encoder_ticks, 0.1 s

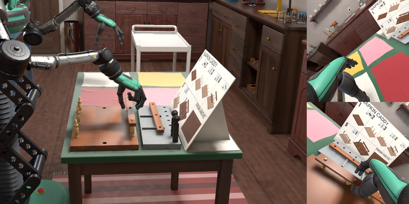R joints 31 51 -49 103 30 -58 47, 489 -226 856, 0 2 -100, 100 2 0, 37, tips 15 20 124, 24 73 125, 6 73 125, -10 41 64, -22 40 58. L joints 7 34 -1 129 28 -91 21, 417 262 992, 1 0 -100, -100 0 -1, 96, tips 15 12 123, 21 -106 124, 4 -106 125, -13 -107 122, -28 -104 102. Torso joints 324. Base. Camera 385 -1682 1406, 12 93 -34, 99 -12 3
2406,2632,1493,3220,2389,1389,2581,37,15,20,124,24,73,125,6,73,125,-10,41,64,-22,40,58,2129,2433,2040,3517,2367,1008,2289,96,15,12,123,21,-106,124,4,-106,125,-13,-107,122,-28,-104,102,324,0,0,2048

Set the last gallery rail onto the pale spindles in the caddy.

2441,2614,1498,3211,2407,1350,2564,37,15,21,124,24,73,126,6,73,125,-10,41,65,-21,40,59,2130,2433,2040,3515,2367,1008,2288,96,15,12,123,21,-106,124,4,-106,125,-13,-107,122,-28,-104,102,324,0,0,2048
